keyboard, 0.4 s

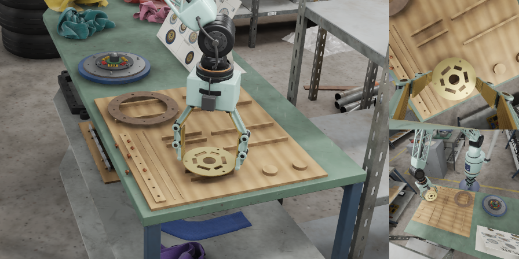R 74 866 1362, 0 100 0, 97 0 -24, 137. Base. Camera 919, 2 50 87, 100 -4 0

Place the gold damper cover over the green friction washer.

> a26 r37 w53 q2 x10
